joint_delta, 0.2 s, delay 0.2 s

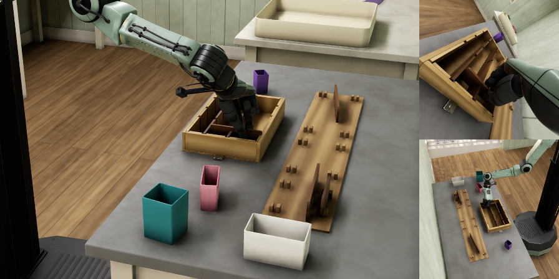R joints 18 20 59 44 -76 -121, 622 -30 53, 34 1 -94, 7 100 4, 1, tips 20 47 149, 31 67 150, 8 67 150, -14 51 67. Torso joints 835. Base. Camera 844 -1554 748, -18 89 -42, 98 21 2

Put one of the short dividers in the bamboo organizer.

R500501478505519482499t502518493i498492497m499491496r500500500 B500500500
